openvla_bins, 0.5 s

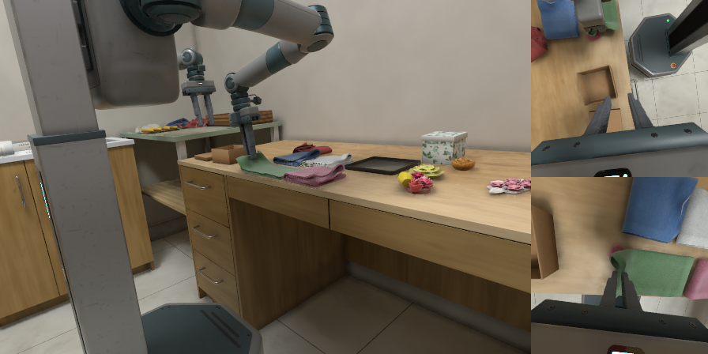R -50 -77 1141, 19 98 11, 60 -3 -80, 11. L -240 -221 1288, 21 98 6, -78 21 -59, 40. Base. Camera 962, -9 -97 -23

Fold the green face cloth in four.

148 103 93 155 120 150 16 128 128 128 128 128 128 79 128 128 128
